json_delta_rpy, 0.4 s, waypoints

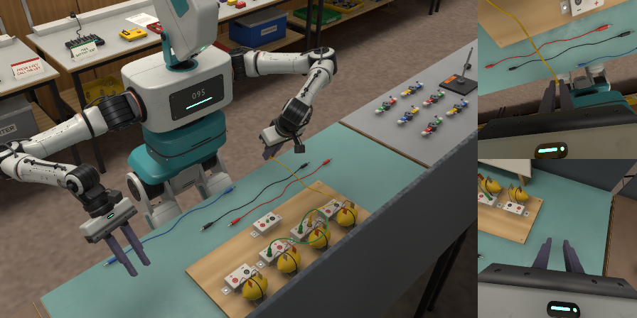R 451 -419 153, 56 11 -82, 20 -98 0, 30. L 347 119 169, -47 6 -88, -14 -99 0, 11. Base. Camera 1144 -640 1035, -61 49 -63, 64 77 -2

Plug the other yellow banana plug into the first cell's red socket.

{"right": {"position": {"x": 0.0, "y": 0.1, "z": 0.0}}, "left": {"position": {"x": 90.8, "y": 25.5, "z": 43.1}, "rotation": {"roll": -3.7, "pitch": -24.2, "yaw": -0.6}, "grip": 0.00}, "base": {"forward": 0.1, "left": 0.0, "turn_left": 0.0}}
